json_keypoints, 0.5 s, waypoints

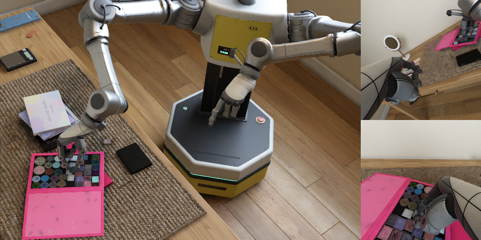R 781 -484 42, 42 12 -90, 23 -97 -2, 3, tips 16 37 135, 17 65 135, 7 47 80, -11 44 71. L 597 -29 183, 16 -8 -98, -89 41 -18, 0, tips 27 -85 102, 31 -118 131, 6 -44 71, -10 -41 63. Camera 1711 -99 1319, -68 -4 -73, -14 99 8
{"right": {"points": [730.2, -498.4, 150.0, 778.1, -472.9, 42.4, 783.3, -495.1, 41.8], "thumb": [16.3, 36.9, 134.5], "index": [16.8, 64.6, 135.4], "middle": [6.9, 47.4, 80.4], "ring": [-10.7, 43.6, 71.1]}, "left": {"points": [577.3, -20.2, 301.2, 587.6, -25.2, 181.4, 605.5, -33.5, 184.9], "thumb": [27.2, -85.2, 102.3], "index": [31.1, -118.4, 131.0], "middle": [5.5, -43.9, 70.8], "ring": [-10.5, -40.6, 63.0]}}

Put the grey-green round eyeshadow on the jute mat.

{"right": {"points": [729.8, -499.0, 146.4, 777.6, -473.2, 38.8, 782.9, -495.8, 38.3], "thumb": [16.5, 37.6, 134.6], "index": [16.5, 64.6, 135.4], "ring": [-10.7, 43.5, 71.2]}, "left": {"points": [577.2, -20.0, 301.3, 587.5, -25.1, 181.5, 605.4, -33.3, 185.0], "thumb": [27.2, -84.9, 102.6], "index": [31.3, -118.3, 131.6], "middle": [5.7, -43.7, 69.6], "ring": [-10.5, -40.7, 63.0]}}
